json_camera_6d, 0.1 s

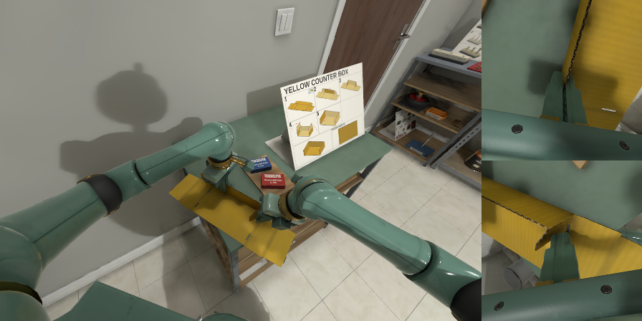R 60 168 543, -46 45 77, 88 37 31, 0. L -57 87 614, 0 69 72, -53 61 -58, 1. Base. Head 16 47. Camera 540, 0 -68 -73
{"right": {"position": [0.060, 0.168, 0.543], "rotation": [0.151, -0.813, 0.562, 0.876, 0.374, 0.306], "gripper": 0.000}, "left": {"position": [-0.057, 0.087, 0.614], "rotation": [0.847, 0.382, -0.370, -0.532, 0.615, -0.582], "gripper": 0.001}, "base": [0.000, 0.000, 0.000], "head": [0.279, 0.821]}

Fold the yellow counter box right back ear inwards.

{"right": {"position": [0.051, 0.153, 0.558], "rotation": [0.273, -0.772, 0.574, 0.813, 0.505, 0.292], "gripper": 0.000}, "left": {"position": [-0.053, 0.086, 0.617], "rotation": [0.860, 0.369, -0.352, -0.510, 0.629, -0.587], "gripper": 0.000}, "base": [0.000, 0.000, 0.000], "head": [0.281, 0.821]}
